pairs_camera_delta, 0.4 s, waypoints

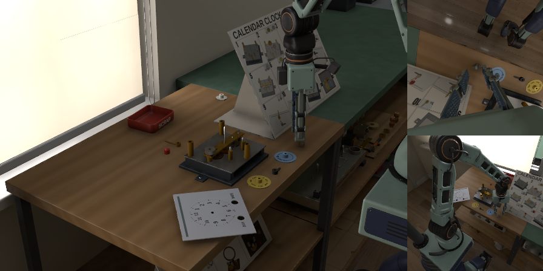R 238 -18 1374, 7 88 47, 0 47 -88, 39. Base. Camera 671, 0 -89 -46

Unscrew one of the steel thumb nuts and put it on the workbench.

position x=+2 y=+20 z=+3 rotation rx=-0.1 ry=+0.0 rz=+0.0
